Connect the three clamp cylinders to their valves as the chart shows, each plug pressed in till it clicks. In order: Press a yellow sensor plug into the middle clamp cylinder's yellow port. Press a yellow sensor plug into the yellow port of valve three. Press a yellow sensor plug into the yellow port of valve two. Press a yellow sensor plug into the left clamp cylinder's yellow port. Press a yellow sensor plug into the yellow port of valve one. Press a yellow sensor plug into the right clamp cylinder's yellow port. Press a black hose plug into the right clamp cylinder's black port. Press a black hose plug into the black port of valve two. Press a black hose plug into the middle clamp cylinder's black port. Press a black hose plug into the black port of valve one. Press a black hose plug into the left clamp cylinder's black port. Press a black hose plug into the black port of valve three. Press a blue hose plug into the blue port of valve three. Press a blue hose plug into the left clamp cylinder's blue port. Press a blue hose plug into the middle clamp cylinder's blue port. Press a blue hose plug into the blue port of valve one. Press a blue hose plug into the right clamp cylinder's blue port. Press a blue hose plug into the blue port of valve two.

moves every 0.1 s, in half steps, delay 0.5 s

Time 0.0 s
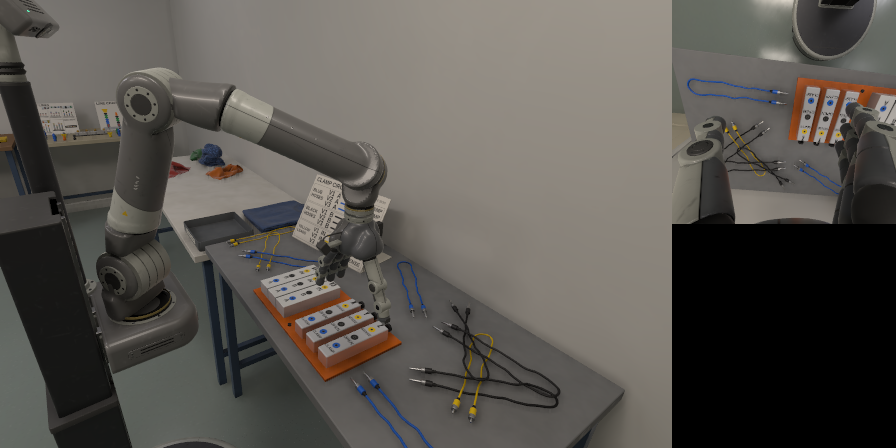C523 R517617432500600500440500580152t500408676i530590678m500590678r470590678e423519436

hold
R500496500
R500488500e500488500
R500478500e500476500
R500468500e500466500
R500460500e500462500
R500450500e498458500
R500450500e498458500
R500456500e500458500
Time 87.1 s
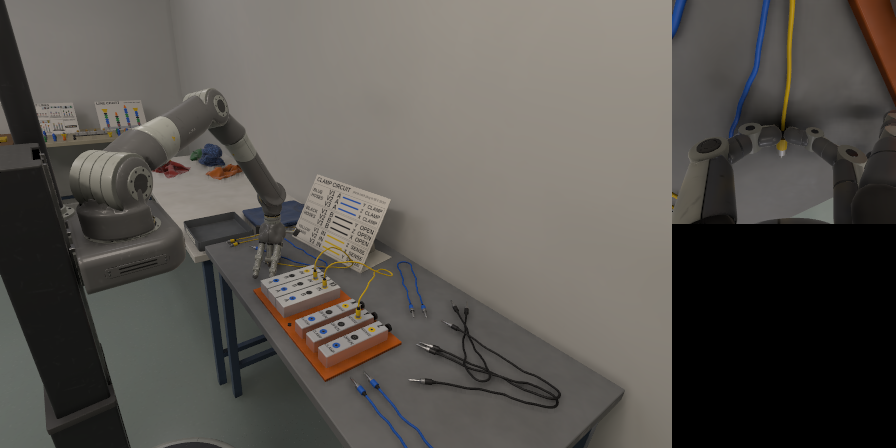C523 R448685578499600498485498401001t500485659i530625657m500510661r470625657e413536534

Rt500515491i500492506m500476483r500492506
Ri500492506r500492506
Rt500515491i500492505r500492505
Ri500492505m500475483r500492505
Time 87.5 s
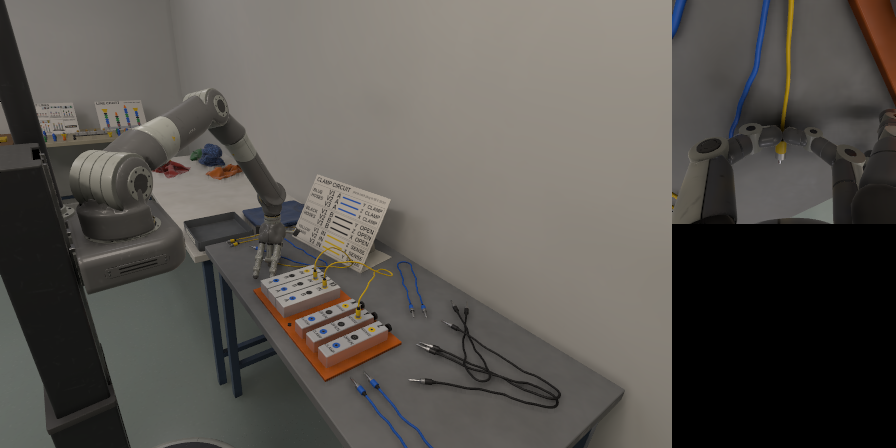C523 R448685578499600498485498401000t500486657i530620661m500508660r470621661e413536534

Ri500492505m500475482r500492505
Rt500516490i500492505r500492505
R500502500500500500500i500492505r500492504
Ri500494503m500474482r500494503
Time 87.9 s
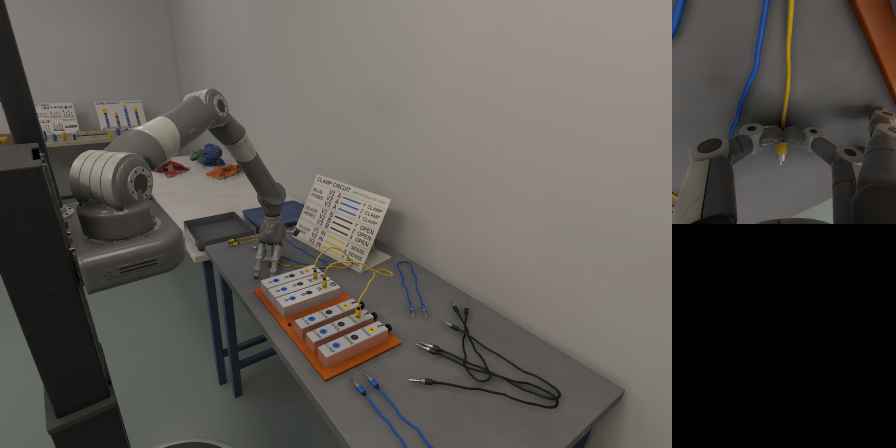C523 R448685578499600498485498401000t500486657i530611667m500508660r470612668e413536534

hold
R501496504r500493503
R501486504i500494503m500474481
R500472502i500494503r500493503
R500456498i500495502r500496502
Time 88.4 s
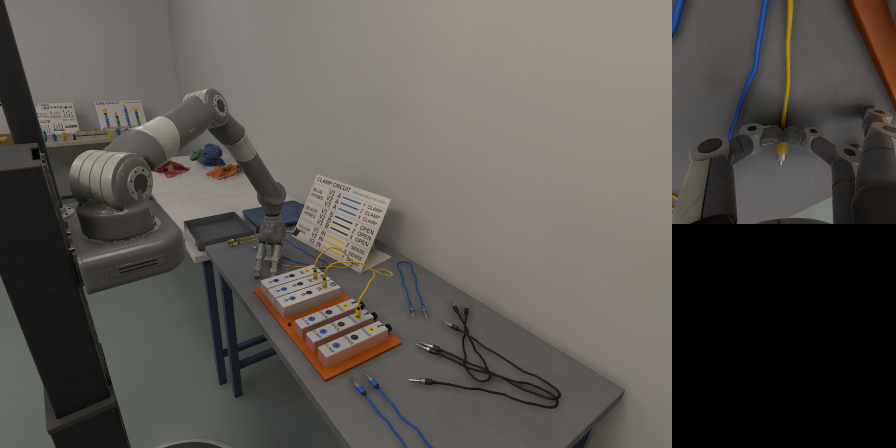C523 R448685578499600497485497401000t500487657i530605672m500508660r470605672e413536534

R502446498
R502446500i500497501
R500454500
R500466500
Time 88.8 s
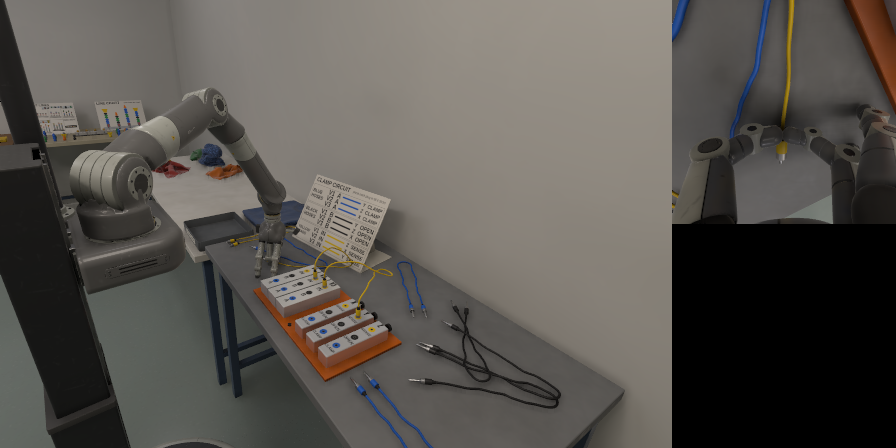C523 R448684578499600497485497401000t500487658i530601674m500508661r470599674e412535534

R500478500
hold
hold
R500500500
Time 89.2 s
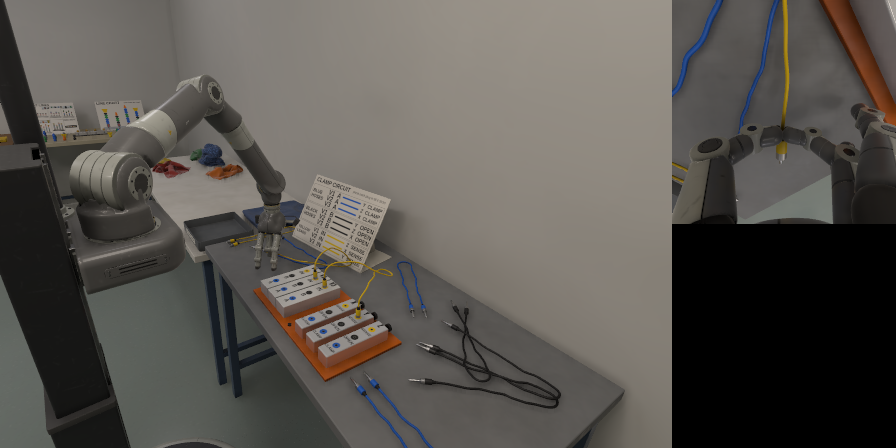C523 R448672578500600498484498401000t500487658i530595676m500508661r470595676e410525530

hold
R500488500
R498470502500502500500
R496446503500502502500
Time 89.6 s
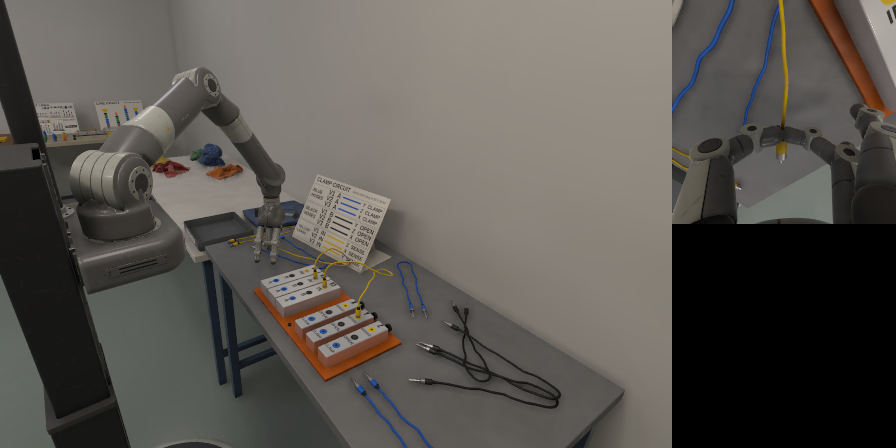C523 R448668578500600498485498401000t500487658i530595676m500508661r470595676e409523530

R498422502501500504500e500448474
R510404496501496504500e504436465
R529396481500492502500e509432458
R553406465498488500500e519438454
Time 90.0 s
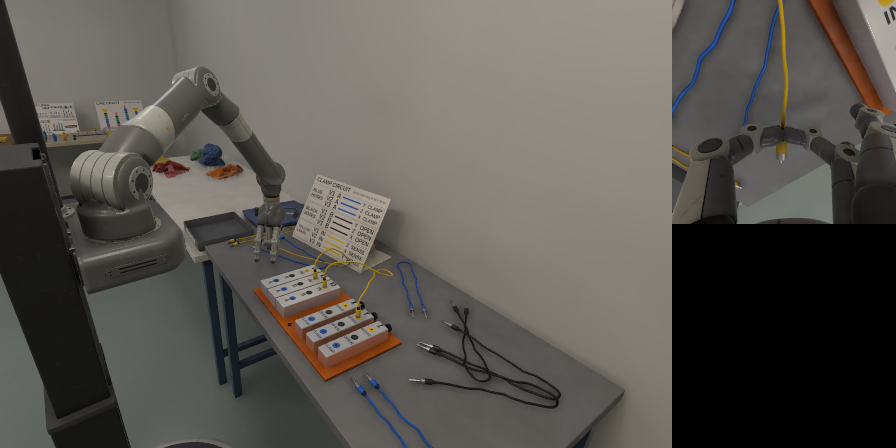C523 R448666578499600497484497401000t500487658i530595676m500508661r470595676e409522530

R577432447498482498500
R597462434497478494500
R604484429499476492500
R604494431501474492500
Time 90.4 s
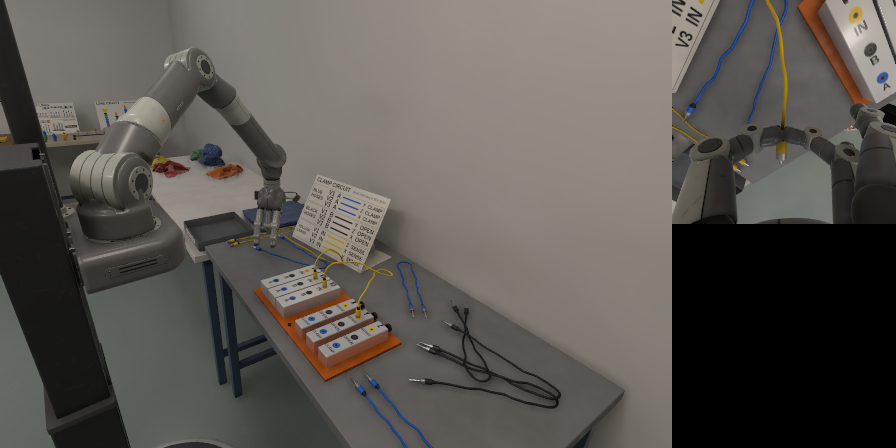C523 R450645577498600499487498401000t500487658i530595676m500508661r470595676e409507521

R604500429504472489500
R604500429507472483500
R604502429509474478500
R602502429508476472500
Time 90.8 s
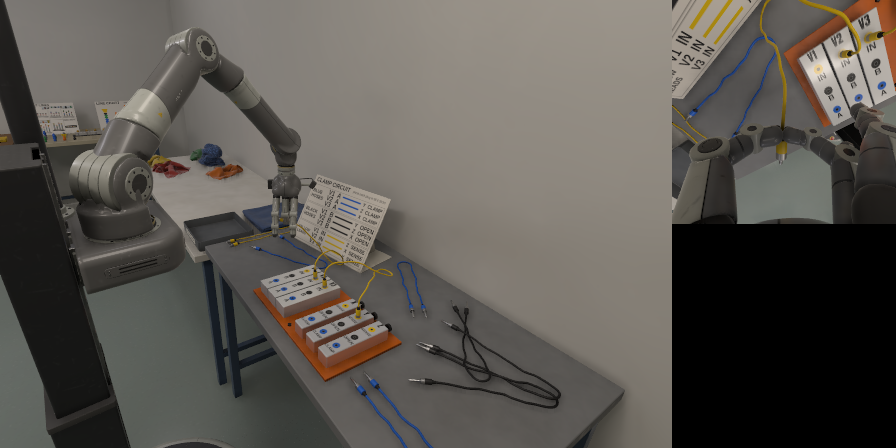C523 R469635564502600498503498400000t500487658i530595676m500508661r470595676e417499513

R600502429509478466500
R592502432512480464500
R585500436512484462500
R571500438512488460500
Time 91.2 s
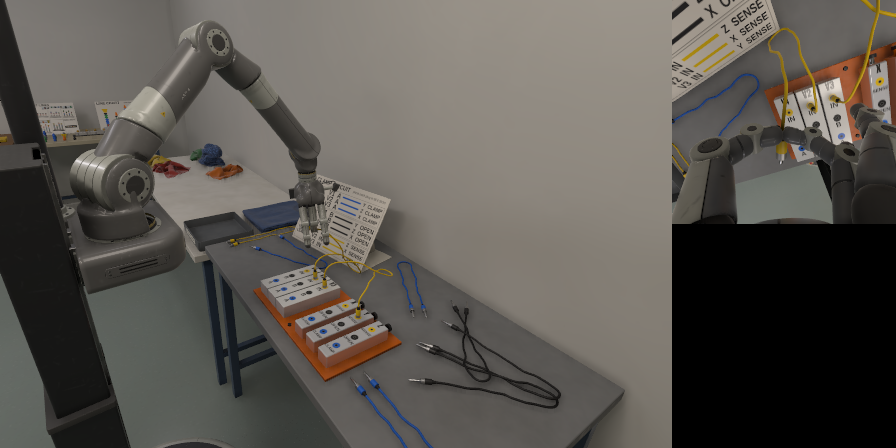C523 R493635548513599504524501403000t500487658i530595676m500508661r470595676e428496505

R554502443512490460500
R534504450512492464500e526506484
R519506452513494468500e525512492
R505506457515494469500e527516494
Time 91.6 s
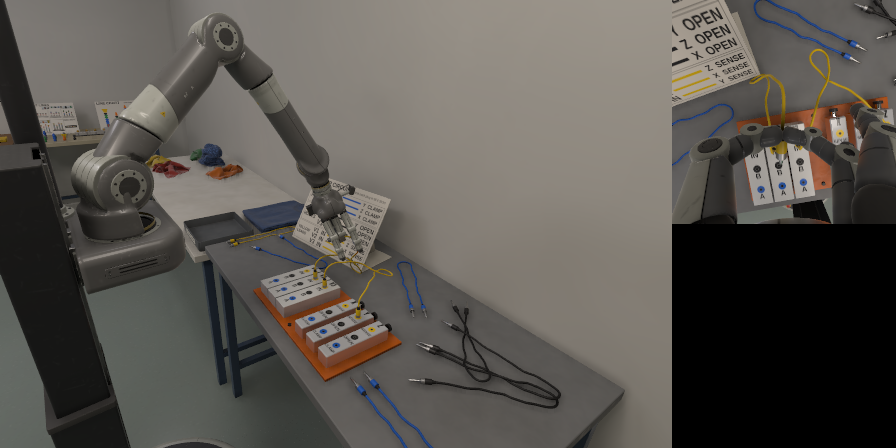C523 R512636535534593514538500407000t500487658i530595676m500508661r470595676e435493498

R494508461518496471500
R486506464518496475500
R482506464518496475500
R482504464518496475500
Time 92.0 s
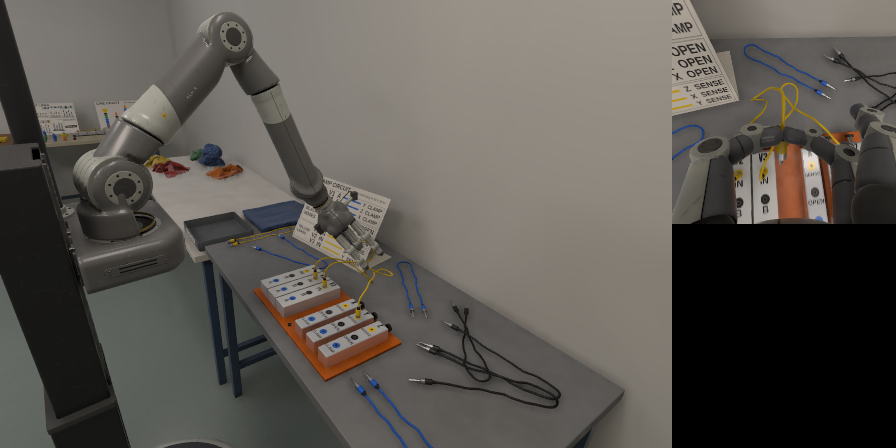C523 R523636522558577526545496411000t500487658i530595676m500508661r470595676e443493490

R482504464519496477500
R482504462519498477500
R481504460519498477500
R482504462518496475500
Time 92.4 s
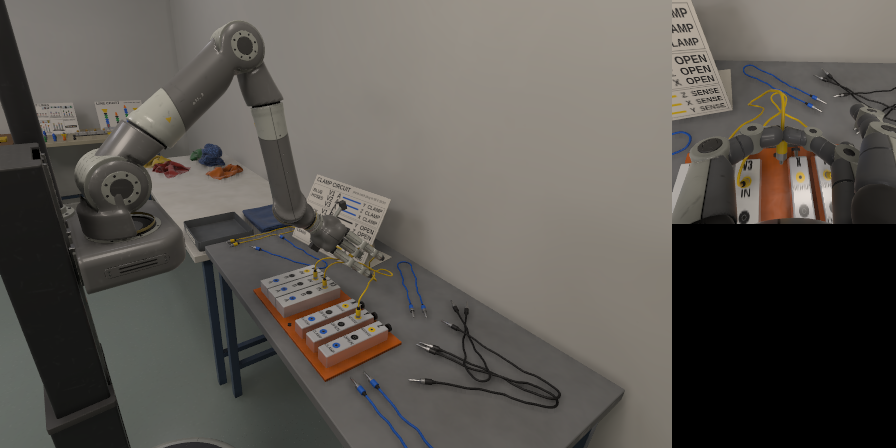C523 R522637513571560537547497412000t500487658i530595676m500508661r470595676e451499489

R481508460516496475500
R481524460514496475500
R481548460513496478500e578624443
R485570472511498482500e569638438
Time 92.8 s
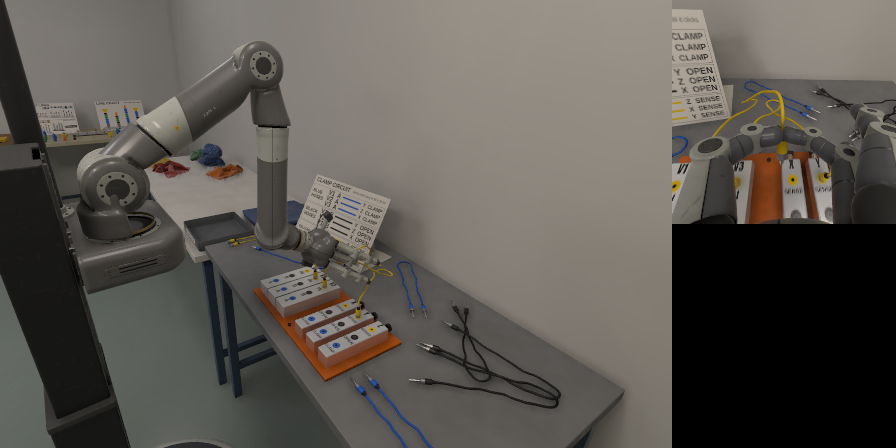C523 R518637506578544544549499413000t500487658i530595676m500508661r470595676e459506487

R494582489512500486500e552638447
R506578501510502488500e532620462
R516564510507502491500e515594479
R520544513505500491500e505562495
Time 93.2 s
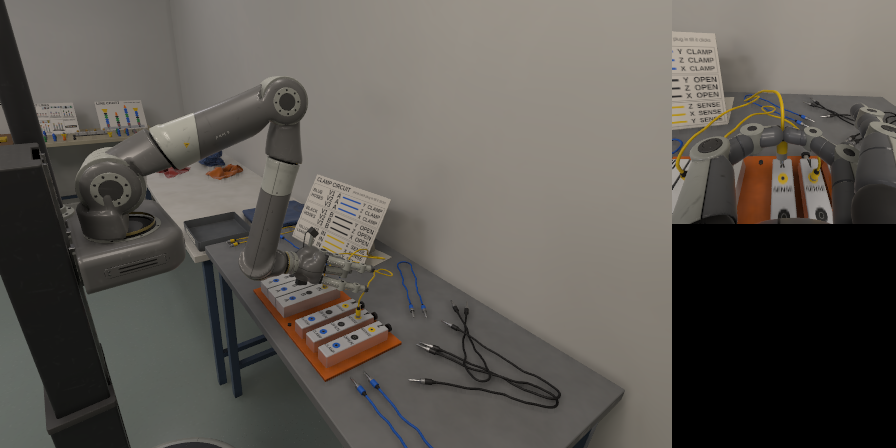C523 R514640498583525549551499414000t500487658i530595676m500508661r470595676e474523478

R520526511505500493500
R513512508
hold
hold
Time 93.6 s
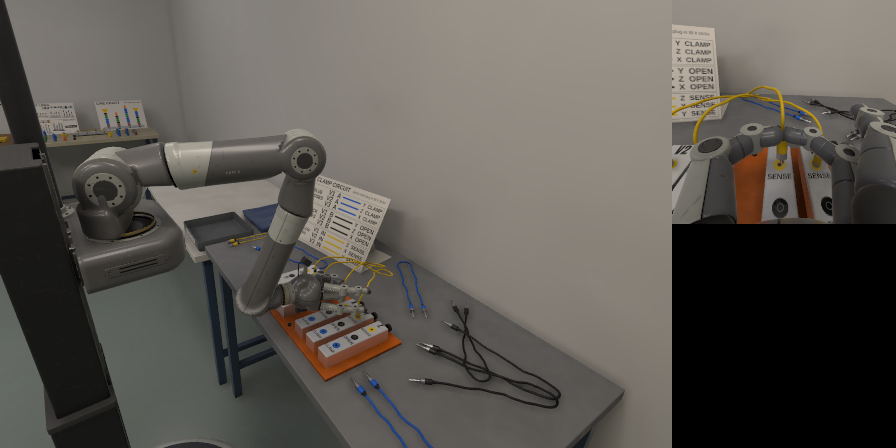C523 R514656496586513550551500414000t500487658i530595676m500508661r470595676e485550468

hold
R500500500
hold
hold
